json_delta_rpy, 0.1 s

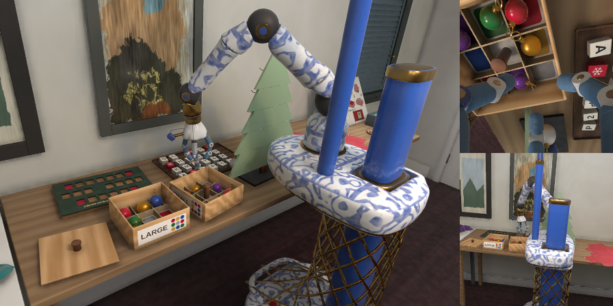R 372 321 154, -5 -12 -99, 78 -63 4, 51, tips 0 -34 147, 29 17 147, -29 17 147. Base. Camera -538 944 707, 69 -59 -43, -63 -78 6

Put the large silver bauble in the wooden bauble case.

{"arm": {"position": {"x": 2.7, "y": -27.2, "z": -1.3}, "rotation": {"roll": -2.6, "pitch": 1.5, "yaw": -3.1}}}
